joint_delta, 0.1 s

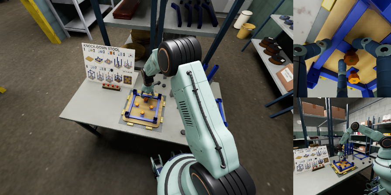R joints -8 47 90 -1 35 -151, 519 83 60, -1 0 -100, -94 34 1, 45, tips 0 -29 146, 26 14 146, -28 17 147. Torso joints 267. Base. Camera 42 196 783, 54 -12 -84, -21 -98 0

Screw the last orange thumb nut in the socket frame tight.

R521491521503487477498t500500500i501501500m503498499 B500500500
